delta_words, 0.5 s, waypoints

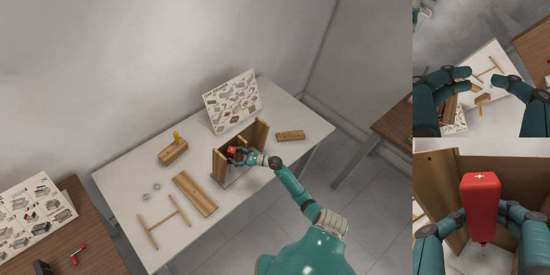R 119 1202 777, -89 25 37, 38 0 92, 35, tips 0 -26 144, 12 26 147, -12 26 146. L -188 1067 121, -7 93 35, -99 -10 4, 26, tips 0 22 130, 12 -21 130, -12 -21 131. Base. Camera 1403, -1 80 60, 100 2 0

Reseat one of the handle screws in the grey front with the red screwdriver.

R down 4 tipaway 0 close 15t500541478i500465485m500462480 L right 0 close 1t500500500i500500500m500500500 B500500500
